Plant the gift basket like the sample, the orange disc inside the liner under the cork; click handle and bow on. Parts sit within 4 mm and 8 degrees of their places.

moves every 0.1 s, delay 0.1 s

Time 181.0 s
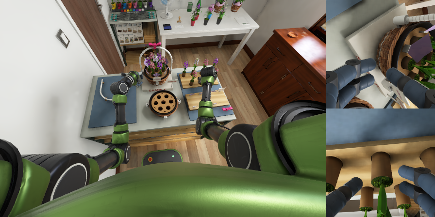C564 R591684409492588546401500483046t500468645i512531647m488531647e567648295 L466657383518579558542440568013t500516645i512486646m488485646e452656259

R499507504
R500503501500500500500
hold
hold
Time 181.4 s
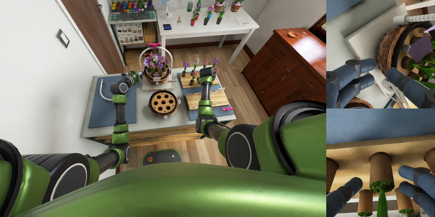C564 R591686411492588546401500483046t500468645i512531647m488531647e567648296 L466657383518579558542440568013t500516645i512486646m488485646e452656259

hold
Rt500504500i500496500m500496500
Rt500505500i500495500m500495500
Rt500505500i500495500m500495500
Rt500505500i500495500m500495500
Rt500505500i500495500m500495500
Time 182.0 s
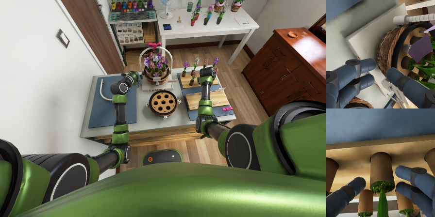C564 R591686411492588546401500483036t500473645i512526647m488526647e567648297 L466657383518579558542440568013t500516645i512486646m488485646e452656259

Rt500505500i500495500m500495500
Rt500505500i500495500m500495500
Rt500505500i500495500m500495500
Rt500499500i500495500m500500499
